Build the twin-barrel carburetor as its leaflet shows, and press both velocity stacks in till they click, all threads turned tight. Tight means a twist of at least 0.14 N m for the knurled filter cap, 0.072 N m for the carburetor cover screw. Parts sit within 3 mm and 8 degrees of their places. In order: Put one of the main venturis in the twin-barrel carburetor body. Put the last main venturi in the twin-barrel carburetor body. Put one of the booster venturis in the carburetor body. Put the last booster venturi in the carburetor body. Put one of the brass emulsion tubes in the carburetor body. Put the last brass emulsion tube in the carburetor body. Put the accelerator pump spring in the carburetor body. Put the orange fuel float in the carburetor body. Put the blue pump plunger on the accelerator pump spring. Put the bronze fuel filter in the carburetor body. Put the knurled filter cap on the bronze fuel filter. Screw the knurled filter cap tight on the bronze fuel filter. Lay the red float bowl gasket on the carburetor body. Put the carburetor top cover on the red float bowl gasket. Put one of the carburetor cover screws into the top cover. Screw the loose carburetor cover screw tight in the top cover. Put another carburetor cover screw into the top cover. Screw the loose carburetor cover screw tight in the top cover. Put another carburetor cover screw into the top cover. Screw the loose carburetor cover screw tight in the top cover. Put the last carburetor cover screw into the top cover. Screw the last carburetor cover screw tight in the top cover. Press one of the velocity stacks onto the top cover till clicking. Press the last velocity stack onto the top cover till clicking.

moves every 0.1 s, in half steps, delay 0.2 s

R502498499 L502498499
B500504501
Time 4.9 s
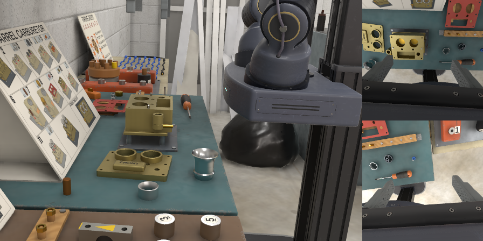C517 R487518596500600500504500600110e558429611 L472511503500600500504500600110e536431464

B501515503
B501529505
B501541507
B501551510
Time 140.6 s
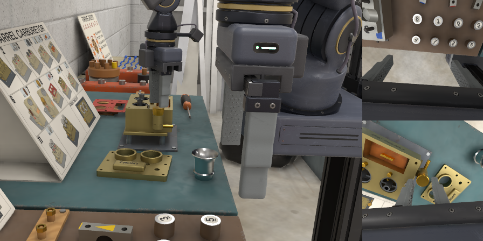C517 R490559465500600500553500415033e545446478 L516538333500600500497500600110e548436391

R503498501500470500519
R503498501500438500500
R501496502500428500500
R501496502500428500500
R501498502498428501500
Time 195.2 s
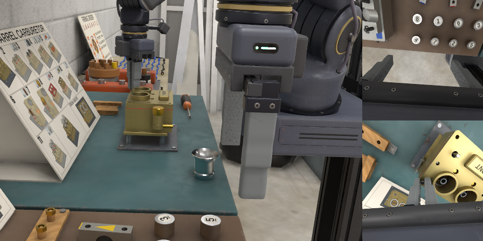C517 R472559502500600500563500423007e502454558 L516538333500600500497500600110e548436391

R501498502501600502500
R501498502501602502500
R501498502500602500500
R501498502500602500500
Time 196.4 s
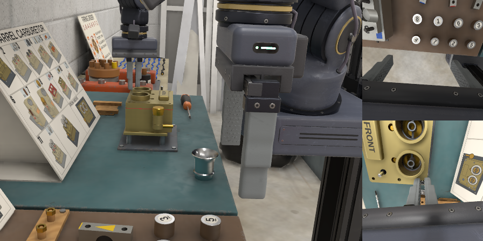C517 R472559502500600500400500500007e508443540 L516538333500600500497500600110e548436391

R501498502501602502500
R501498502501602502500
R501498502500604500500
R501498502500604500500
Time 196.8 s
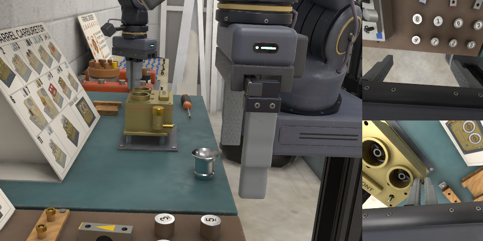C517 R472560502500600500429500571007e511440533 L516538333500600500497500600110e548436391

R501498502500600500500
R501498502501602502500
R501498502501600502500
R501498502500602500500
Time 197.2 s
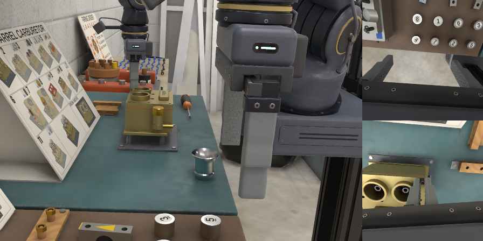C517 R472560502501600500500500600007e514439525 L516538333500600500497500600110e548436391

R501498502500602500500
R501498502501602502500
R501498502501600502500
R501498502500602500500
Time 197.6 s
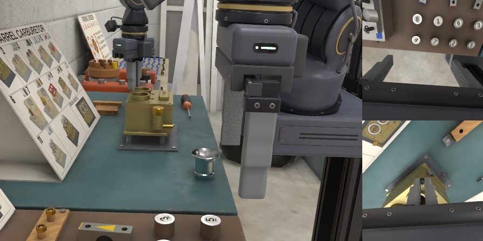C517 R472560502501600500571500571007e517438517 L516538333500600500497500600110e548436391

R501498502500602500500
R501498502501602502500
R501498502501600502500
R501498502501602502500
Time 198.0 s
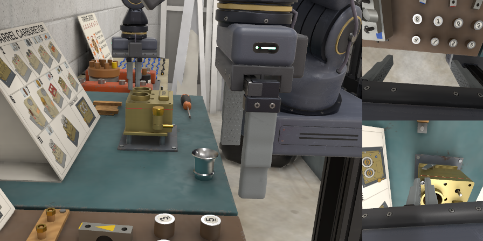C517 R472560502501600500600499500007e520439507 L516538333500600500497500600110e548436391

R501498502500604500500
R501498502500604500500
R501498502501602502500
R501498502501576502500
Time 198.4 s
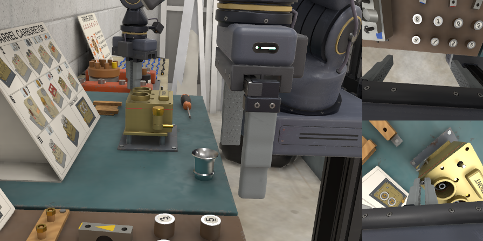C517 R472560502501600500570499429007e523442497 L516538333500600500497500600110e548436391

R501498502500536500500
hold
hold
R501498502501498502510
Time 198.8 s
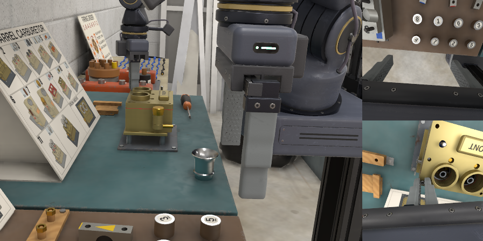C517 R472560502500600500531500405007e524444492 L516538333500600500497500600110e548436391

R501498502501498502505
hold
hold
hold
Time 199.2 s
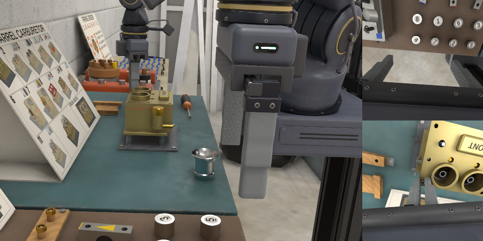C517 R472560502500600500531500405007e524444492 L516538333500600500497500600110e548436391

hold
R505498502
R503490503
R503480503500492500500
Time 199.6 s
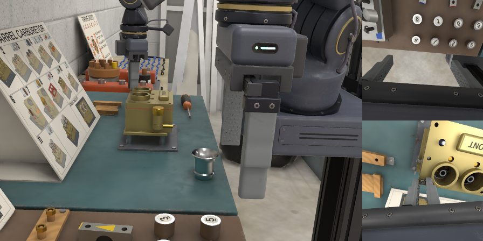C517 R472559502500600500532500405012e525443492 L516538333500600500497500600110e548436391

R503486503500456500500
R502496504500418500500
R499498503499402498500
R501498502500398500500
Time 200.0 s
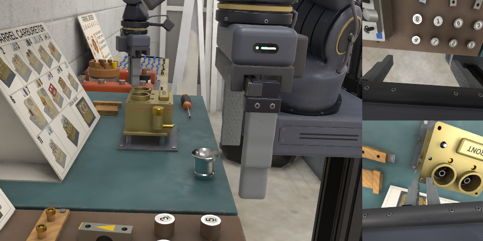C517 R472557502500600500553500415012e525441497 L516538333500600500497500600110e548436391

R503498501500398500500
R503498501500396500500
R501500502500396500500
R502500504500398500500
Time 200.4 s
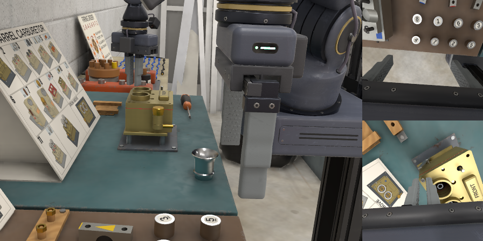C517 R472557502500600500597500477012e522438507 L516538333500600500497500600110e548436391

R503498501500398500500
R503498501500398500500
R501498502499396498500
R501500502499398498500
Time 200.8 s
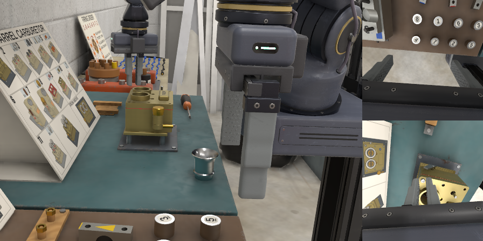C517 R472557502500600500585500552012e519437517 L516538333500600500497500600110e548436391

R501500502500400500500
R503498503500398500500
R503498503500400500500
R503500501500396500500
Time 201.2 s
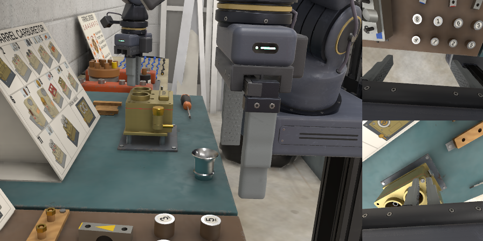C517 R472557502500600500523500597012e516437525 L516538333500600500497500600110e548436391

R503500501500398500500
R501498502500400500500
R501498502500398500500
R501500502500396500500
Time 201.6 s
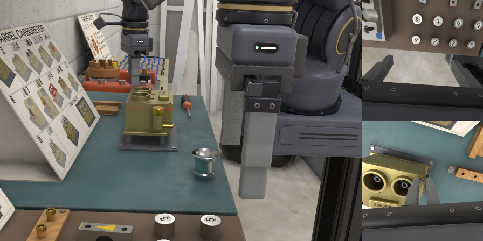C517 R472557502500600500448500586012e513439533 L516538333500600500497500600110e548436391

R503500501500398500500
R503498501500398500500
R503498503500396500500
R502500504500398500500
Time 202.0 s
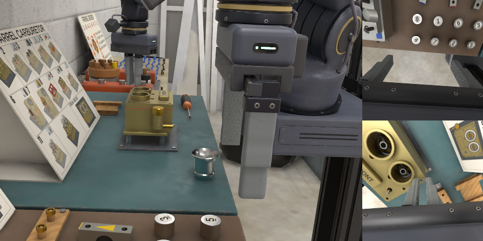C517 R472557502500600500403500523012e510441540 L516538333500600500497500600110e548436391

R501500502500398500500
R503498501500400500500
R503498501500398500500
R503500501500398500500
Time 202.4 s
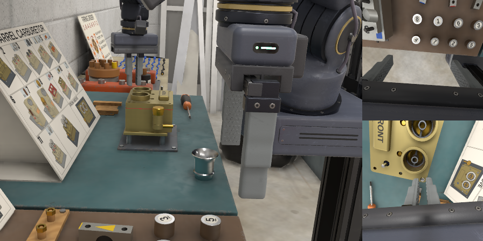C517 R472557502500600500415500448012e508444547 L516538333500600500497500600110e548436391

R501500502500398500500
R502500504500398500500
R501500502500400500500
R503500501500398500500
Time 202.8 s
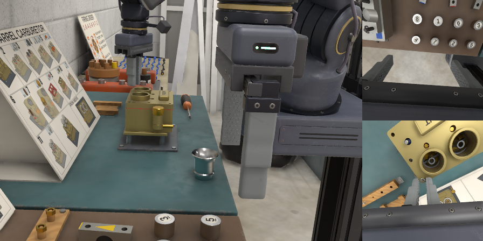C517 R472557502500600500477500403012e506448552 L516538333500600500497500600110e548436391

R503498501500398500500
R503500501500406500500
R501506502500440500500
R501512502
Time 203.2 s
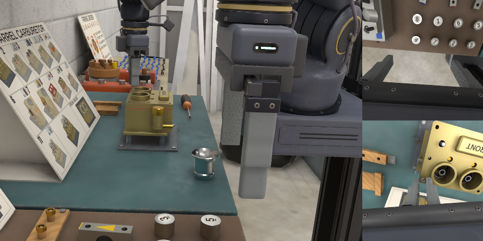C517 R472557502500600500551500414012e503452557 L516538333500600500497500600110e548436391

R503512501
R503508501500500500500
R503504501
hold
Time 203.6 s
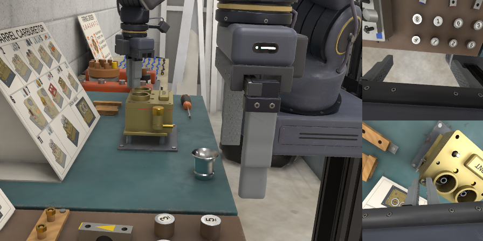C517 R472559502500600500565501424012e502454557 L516538333500600500497500600110e548436391

hold
R503498501498500501488
hold
hold
hold
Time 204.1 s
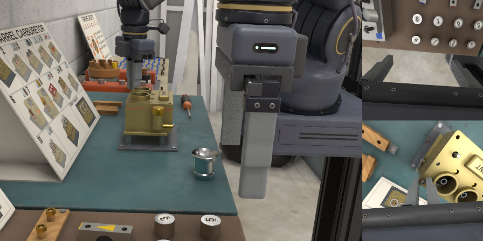C517 R472559502500600500565500424012e502454558 L516538333500600500497500600110e548436391

R501500502
hold
R501500502500508500500
R501500502500544500500
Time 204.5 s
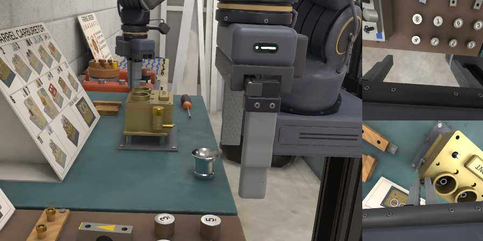C517 R472559502500600500565500424008e502454558 L516538333500600500497500600110e548436391

R501500502500582500500
R501500502500600500500
R501500502500600500500
R501500502500602500500
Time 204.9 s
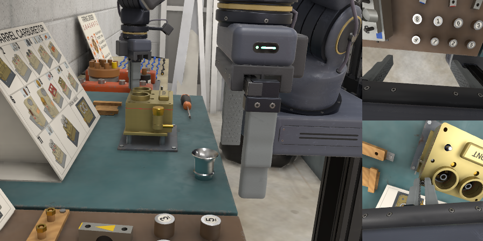C517 R472559502500600500528500404008e503451554 L516538333500600500497500600110e548436391

R501500502500602500500
R501500502500602500500
R501500502501604502500
R501500502501602502500
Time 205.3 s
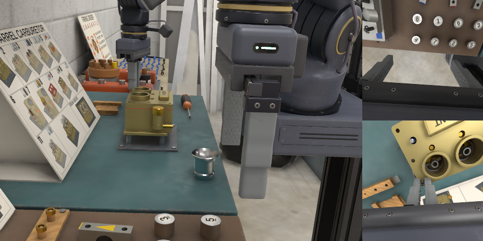C517 R472559502500600500452500412008e505447548 L516538333500600500497500600110e548436391

R501500502500600500500
R501500502500602500500
R502500504500604500500
R502500504500604500500
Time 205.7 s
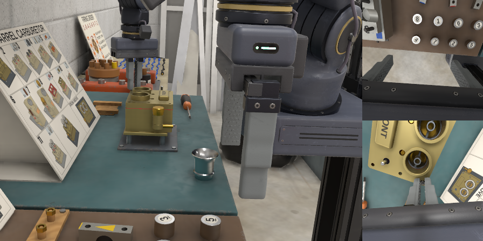C517 R472560502500600500404500471008e508444542 L516538333500600500497500600110e548436391

R502500504500602500500
R502500504500600500500
R502500504500604500500
R501500502500602500500
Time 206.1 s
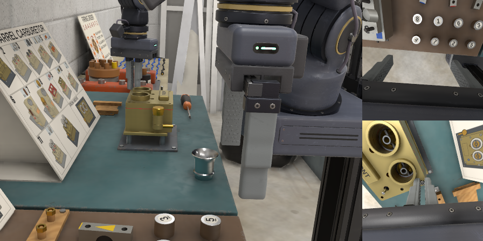C517 R472560502500600500412500547008e510441536 L516538333500600500497500600110e548436391

R501500502500600500500
R501500502500604500500
R501500502500604500500
R501500502500604500500
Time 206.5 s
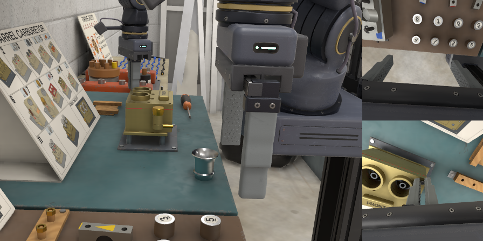C517 R472560502500600500471501596008e513439528 L516538333500600500497500600110e548436391

R501500502502602499500
R501500502502602499500
R501500502501602502500
R501500502501600502500
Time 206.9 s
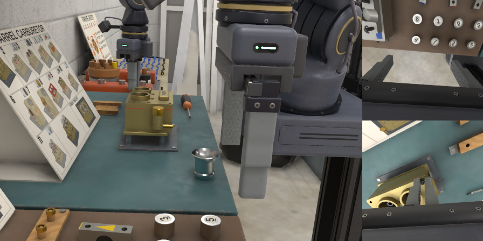C517 R472560502501600500548500588008e515438519 L516538333500600500497500600110e548436391

R501500502501600502500
R501500502500602500500
R501500502500600500500
R501500502501602502500
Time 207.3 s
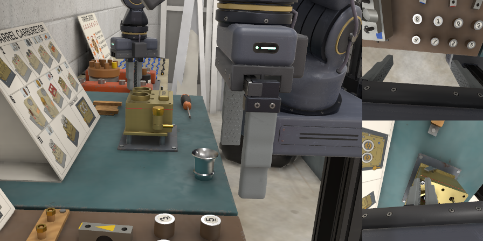C517 R472560502500600500596500529008e519439510 L516538333500600500497500600110e548436391

R501500502501602502500
R501500502501602502500
R501500502500602500500
R501500502500602500500
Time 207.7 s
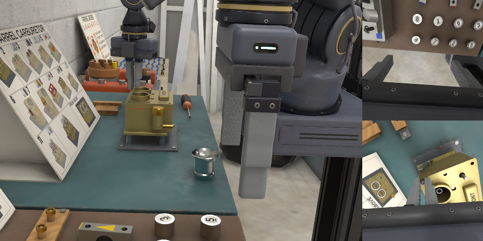C517 R472560502500600500588500453008e522441500 L516538333500600500497500600110e548436391

R502500504501596502500
R502500504501558502500
R503500503500520500500
hold
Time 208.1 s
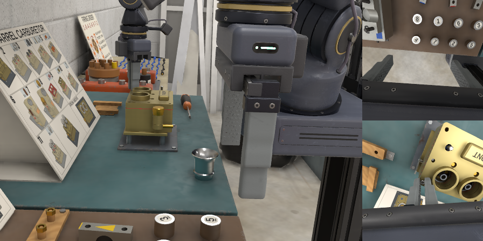C517 R472560502500600500535500407008e524444492 L516538333500600500497500600110e548436391

hold
R502500504500500500510
R503500503500500500505
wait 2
R503496501
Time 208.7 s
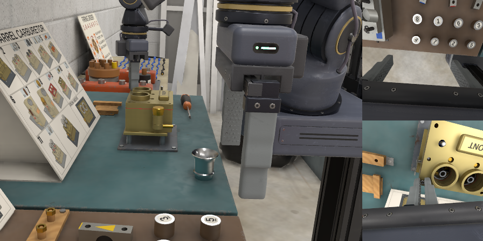C517 R472560502500600500532500405008e525444492 L516538333500600500497500600110e548436391

R502486499
R501478502
R501478502
R501480502500492500500
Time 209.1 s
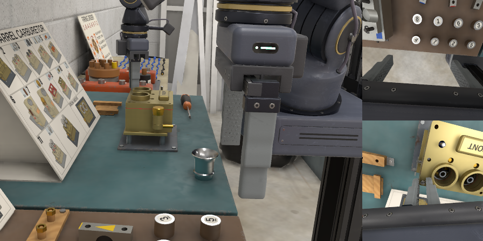C517 R472558502500600500532500405012e526443492 L516538333500600500497500600110e548436391

R501486502500454500500
R501494502500414500500
R501498502500398500500
R503496501500392500500
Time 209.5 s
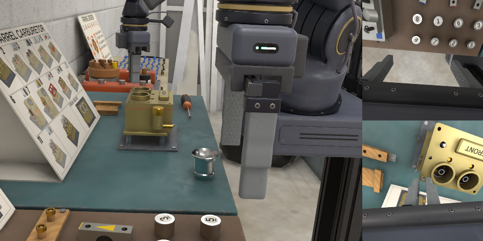C517 R472555502500600500554500416012e526440497 L516538333500600500497500600110e548436391

R503494501500390500500
R503496501500392500500
R501496502498392501500
R501496502500394500500
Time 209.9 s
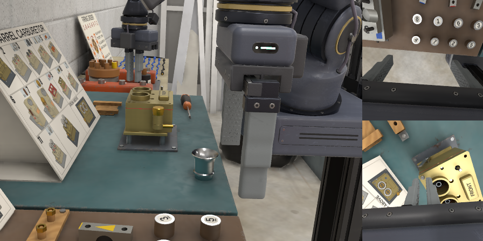C517 R472554502500600500598500483012e524437508 L516538333500600500497500600110e548436391

R503496501500394500500
R502496504500400500500
R501496513500426500500
R501498523500452500500
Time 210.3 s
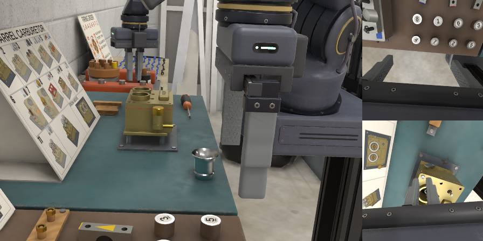C517 R472553502500600500580500560012e521435518 L516538333500600500497500600110e548436391

R501502534500466500500
R499506546500466500500
R499510555500468500500
R498514564500466500500
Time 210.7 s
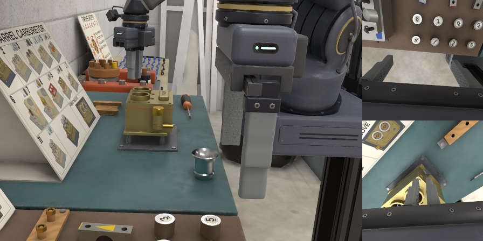C517 R472554508500600500552500585012e520435525 L516538333500600500497500600110e548436391

R498518568500466500500
R498520572500466500500
R498522579500464500500
R497524581500464500500
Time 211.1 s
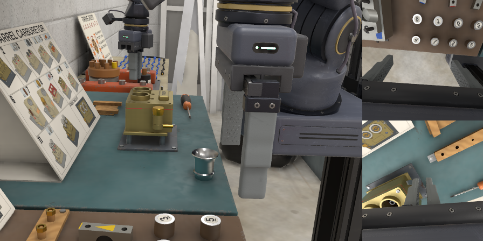C517 R471557521500600500528500596012e517437535 L516538333500600500497500600110e548436391

R497526581500466500500
R497526581500466500500
R498526579500464500500
R498524574500464500500
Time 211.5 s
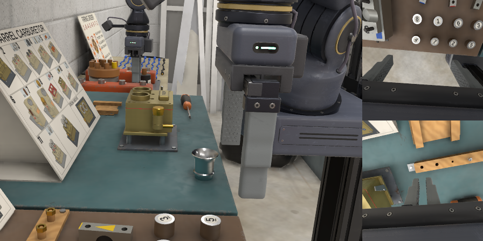C517 R470563539500600500502500600012e513440547 L516538334500600500497500600110e548436391

R497524571501464502500
R498524564501466502500
R500522556502466499500
R498520548500466500500
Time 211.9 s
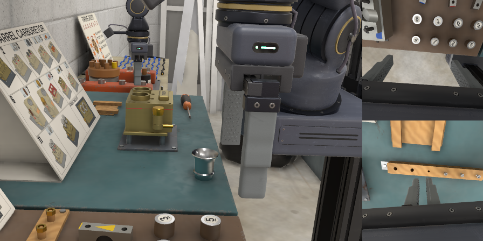C517 R469569555500600500474500597012e511445557 L516538334500600500497500600110e548436391

R498520538500470500500
R499516529501476502500
R502510514501486502500
R502502506500494500500
